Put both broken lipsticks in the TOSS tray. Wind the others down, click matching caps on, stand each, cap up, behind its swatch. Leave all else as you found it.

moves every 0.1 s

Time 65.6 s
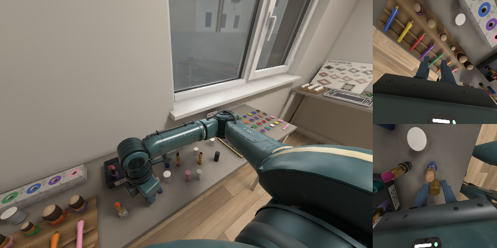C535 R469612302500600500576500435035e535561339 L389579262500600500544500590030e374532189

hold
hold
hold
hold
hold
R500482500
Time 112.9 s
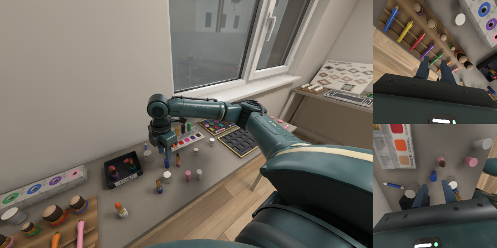C535 R480598336500600499571499429036e554553341 L389580262500600500544500590030e374532189

hold
R500500500
R500500500
R500502500
R500514500
R500526499
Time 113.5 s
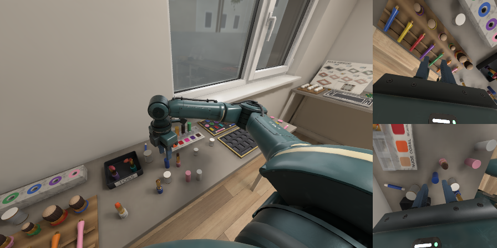C535 R480601336500600500571500430036e555555341 L389580262500600500544500590030e374532189

R500531500
R500528500
R500518500
R500508500
hold
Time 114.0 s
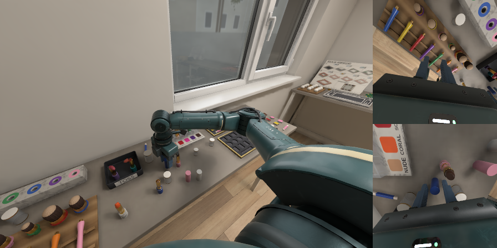C535 R480613336500600500571500429036e555560339 L389580262500600500544500590030e374532189

hold
R500500500500500500465
hold
hold
hold
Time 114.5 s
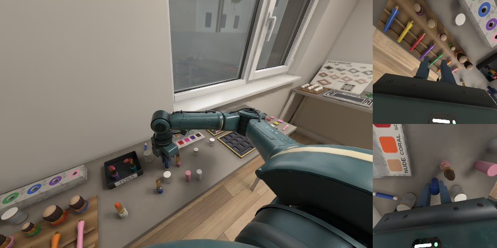C535 R480613336500600500571500429021e555560339 L389580262500600500544500590030e374532189

hold
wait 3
R500482500
R500464499501498500500
R500455496501490500500e498477505
R499457490500480500500
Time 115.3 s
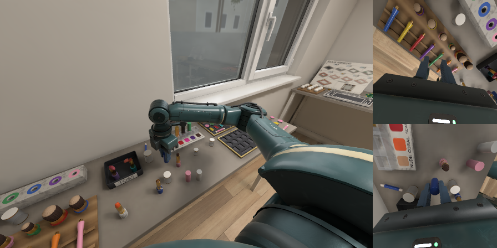C535 R480603336500600500573501432020e555554341 L389580262500600500544500590030e374532189

R497469478500471499500
R496485465500464499500
R495496458500461499500
R495501458500460500500
R495503463500460500500
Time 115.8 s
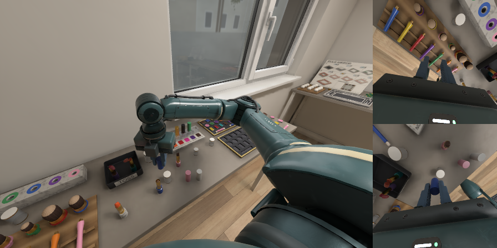C535 R478591318500600501600500494020e548551342 L389580262500600500544500590030e374532189

R496502470499464499500
R498501483499478499500
R500500495500492500500
R500500500
hold
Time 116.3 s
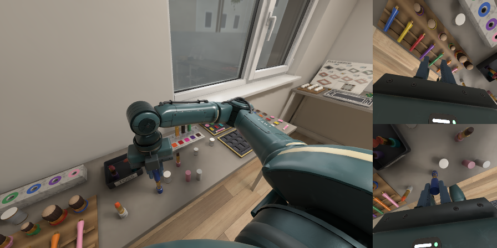C535 R477592309500600500596500529020e543551341 L389580262500600500544500590030e374532189

hold
R500502499
R501504499
R501505499
R500505500
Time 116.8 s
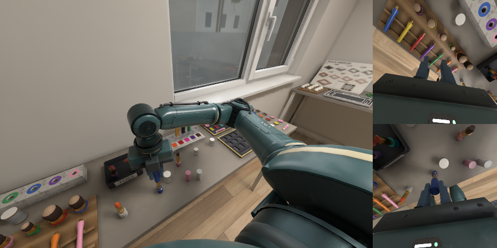C535 R477593309500600500596500529020e544552341 L389580262500600500544500590030e374532189

R500506500
R500506500
R500505500
R500505500
hold
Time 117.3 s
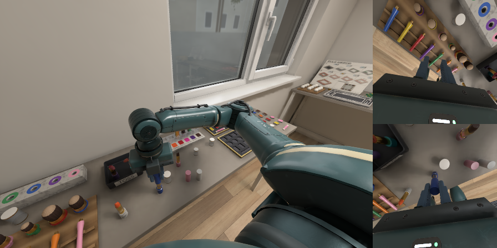C535 R477596309500600500596500529020e544554341 L389580262500600500544500590030e374532189

hold
hold
R500507500
R500514500
R500518500
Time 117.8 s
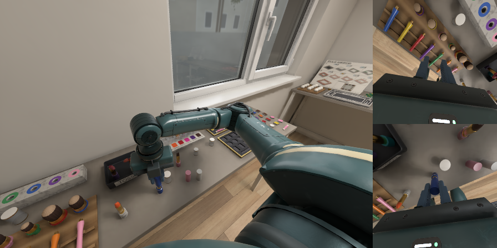C535 R477600309500600500596500529020e544555341 L389580262500600500544500590030e374532189

R500517500
R499515500
R500512500
R500509500e502501500
R500509500
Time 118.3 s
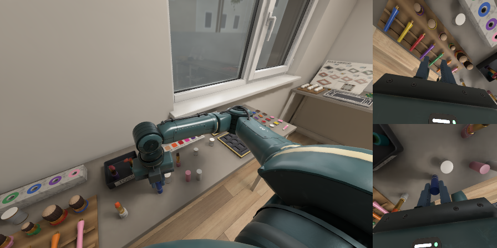C535 R477606309500600500596500529020e545558341 L389580262500600500544500590030e374532189

R500510500
hold
hold
R500493500
R500476500500499500500
R500461501500491500500
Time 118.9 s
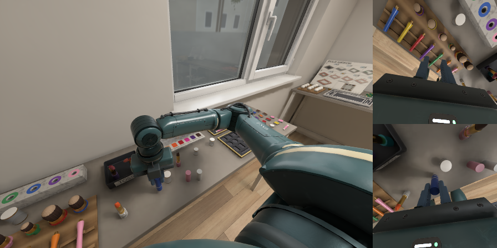C535 R477599309500600500595500531020e545556341 L389580262500600500544500590030e374532189

R501458502500482500500e498468504
R500465512500473500500e503467503
R499474523500467499500e505478501
R498485531500464499500e507490500
R497495536500463500500
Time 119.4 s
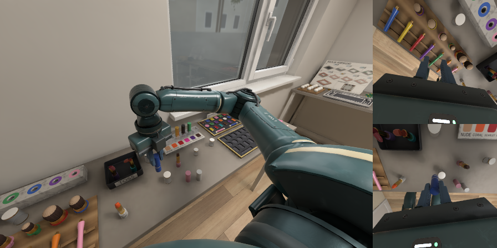C535 R476585320500600499564500577020e546545342 L389580262500600500544500590030e374532189

R497500538501463500500
R498501538501463500500
R497500538501462499500
R497500538501462499500
R497500537501463500500
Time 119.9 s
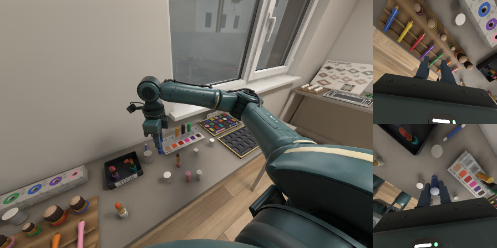C535 R475586339500600500507500600020e549545342 L389581262500600500544500590030e374532189

R498500538500463500500
R498500538500463500500
R497501538501465500500
R497503541501473500500
R497507541501484500500
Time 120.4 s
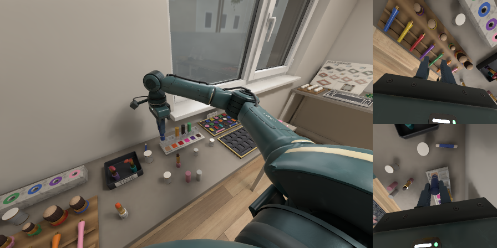C535 R474587362500600499445501584020e546544342 L389581262500600500544500590030e374532189

R497517531501493500500
R499525518
R499518507
R500506501500500500500
hold
R500500500
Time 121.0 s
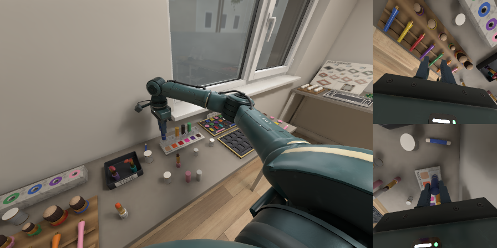C535 R473594369500600500442500582020e543547342 L389581262500600500544500590030e374532189

hold
hold
R500501499
R500509499
R501517500
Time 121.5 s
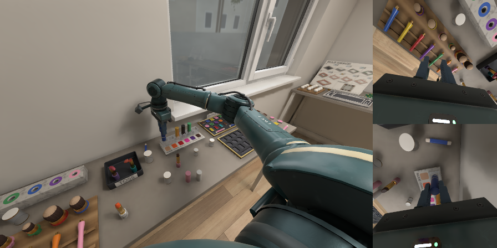C535 R473597369500600500442500582020e543548342 L389581262500600500544500590030e374532189

R501520500
R500519500
R499513500
R500507500
hold
hold
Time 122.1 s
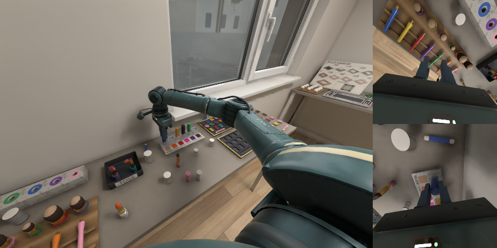C535 R474603369500600500442500582020e543552342 L389581262500600500544500590030e374532189

R500502500
R500501500
R500500500
R500500500500500500510
hold
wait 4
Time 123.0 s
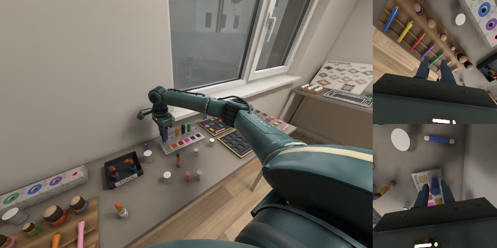C535 R474603369500600500442500582030e543552341 L389581262500600500544500590030e374532189

R500482499
R499466495500500500497
R495467481
R490478466500498500500
R488489460500488500500e499496500
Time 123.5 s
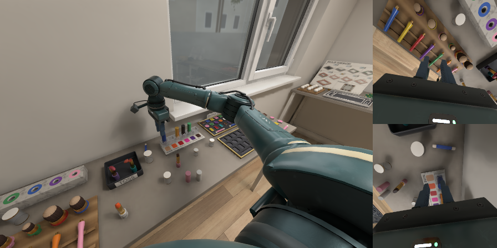C535 R471591361500600500442500581027e543547342 L389581262500600500544500590030e374532189

R489497459500477500500e497498500
R490501461500468499500e494499500
R490502462499464499500
R489501464499463500500
R489501464500462500500
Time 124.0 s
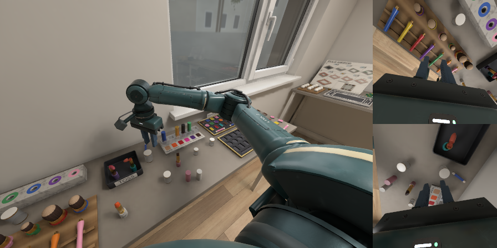C535 R465589340500600500407500536027e539546342 L389579262500600500544500590030e374532189

R490502463500462500500
R490502463500463500500
R490501464500463500500
R490501464500462499500
R490501463500462499500e481498496
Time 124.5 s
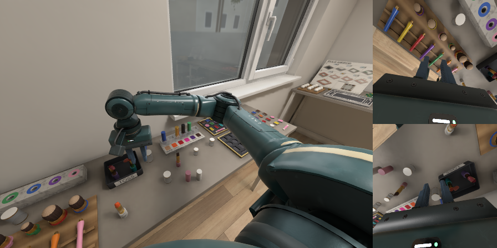C535 R460590322500600500404500474027e531547340 L389580262500600500544500590030e374532189

R489501463500463500500e480498495
R489501464500463500500e478499494
R490502463500463499500e477501493
R490501464500463500500e477500492
R490502465499462500500
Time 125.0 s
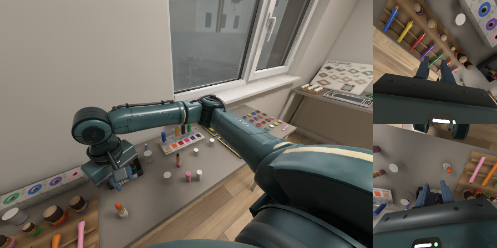C535 R454592300500600501450501413027e519547337 L389581262500600500544500590030e374532189

R492504471499462500500
R494506479500465500500
R497504489500479500500
R499501496500493500500
R500500500
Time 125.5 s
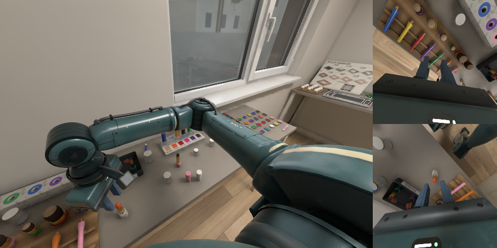C535 R451593291500600500496500400027e512548334 L389581262500600500544500590030e374532189

R500500501500500500500
hold
hold
R500515500
R500529500
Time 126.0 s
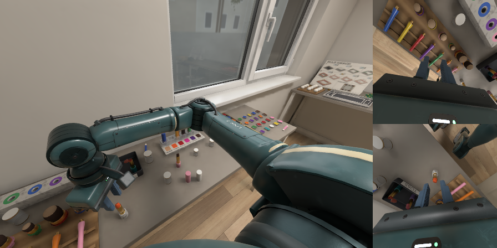C535 R451596291500600500496500400027e512550334 L389581262500600500544500590030e374532189

R500533500
R499529500
R500519500
R500508500
R500502500
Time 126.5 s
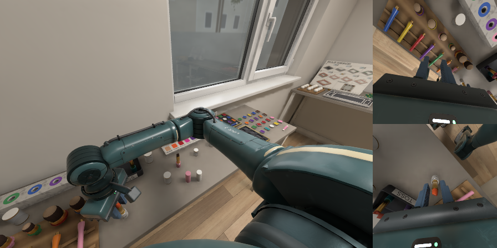C535 R452608291500600500496500400027e513556333 L389581262500600500544500590030e374532189

hold
R500500500500500500473
hold
hold
hold
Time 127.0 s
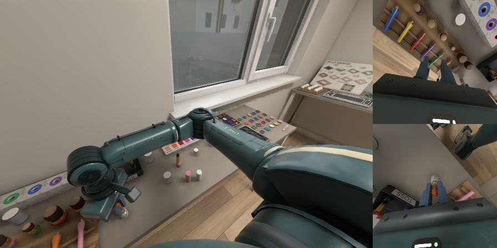C535 R452608291500600500496500400014e513556333 L389581262500600500544500590030e374532189

hold
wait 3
R500504500500506500500
R500507500500514500500
R500508500500529500500
R500508500500543500500
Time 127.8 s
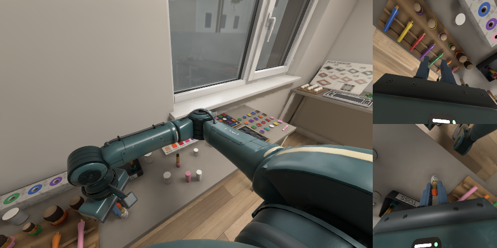C535 R451608291500600500473500404014e513557333 L389581262500600500544500590030e374532189

R500508500500550500500
R500508500500551501500e502509499
R500508500500552501500
R500508500499552500500
R500508500499552500500
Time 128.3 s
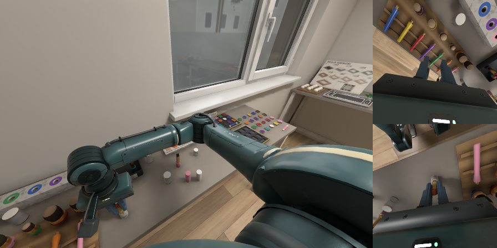C535 R451608291500600500410500456014e513561332 L389581262500600500544500590030e374532189

R500508500499552500500
R500508500499552501500
R500508500499552501500
R500508500499552501500e502502500
R500508500499552500500e501498501
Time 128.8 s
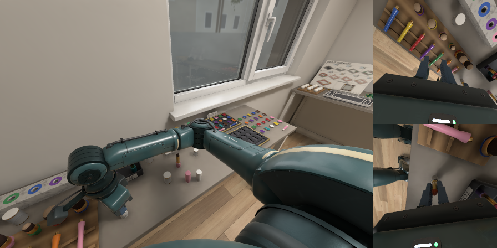C535 R451608291500600500417500556014e514565331 L389581262500600500544500590030e374532189

R500508500500552500500
R500507500500552501500e501504499
R500508500500552501500e502500501
R500508500499552500500e501504499
R500507500500553500500e501507498
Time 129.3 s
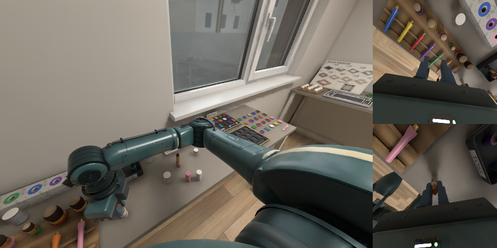C535 R451608291500600500498500600014e514564331 L389581262500600500544500590030e374532189

R500507500500552500500e500500500
R500507500500552501500e501501500
R500507500500549501500e502506499
R500504500500533500500e501502500
R500500500499515500510e500497501
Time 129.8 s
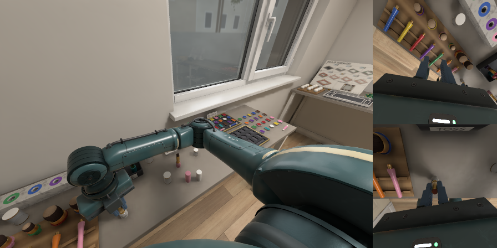C535 R451608291500600500571500570014e513564331 L389581262500600500544500590030e374532189

R500500500500498500500
R500499501500485500500
R500499500500467500500
R500500500500453500500
R500500500501446500500
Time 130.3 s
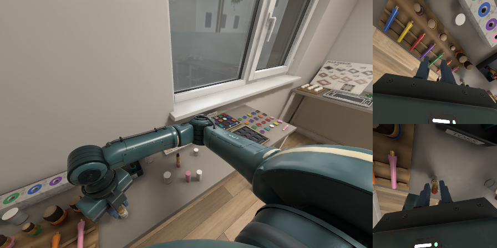C535 R451608291500600500540500592024e514562332 L389581262500600500544500590030e374532189

R500500500501445500500
R500500500500445499500
R500501500500445499500e499489502
R500501500500445500500
R500500500501445500500
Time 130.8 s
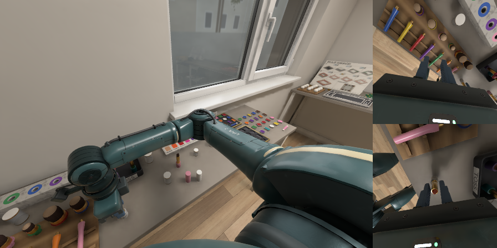C535 R451608291500600500442500582024e514557333 L389581262500600500544500590030e374532189

R500500500501445500500
R500500499500445499500
R500500500500445499500
R500500500500449500500
R500500500500468500500
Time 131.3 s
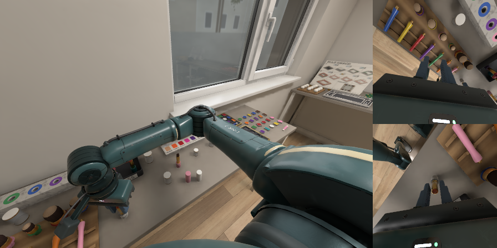C535 R451608291500600500400500495024e513554334 L389581262500600500544500590030e374532189

hold
R500500500500498500500
R500500500500500500477
hold
hold
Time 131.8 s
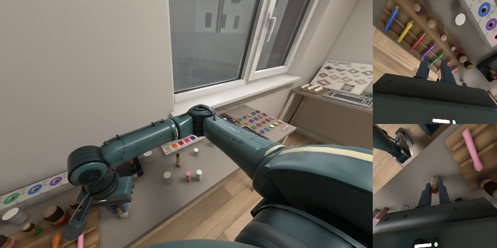C535 R451608291500600500401500485014e513554334 L389581262500600500544500590030e374532189

hold
R500501500500501500500
R500504500500506500500
R500507500500513500500
R500508500500528500500
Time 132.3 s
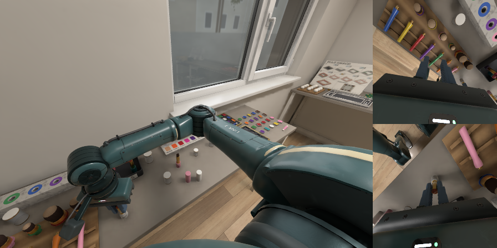C535 R451608291500600500400500494014e513554334 L389581262500600500544500590030e374532189

R500508500500543501500e502507500
R500508500500551501500e501508499
R500508500500552500500e501509499
R500508500499552500500
R500508500499552501500
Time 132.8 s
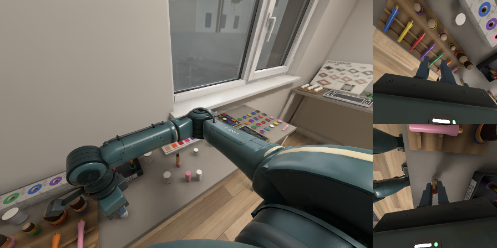C535 R451608291501600500432500573014e513556333 L389581262500600500544500590030e374532189

R500508500500552501500
R500508500500552501500
R500508500500552501500
R500508501500552500500e502510498
R500508501499552500500e502510498
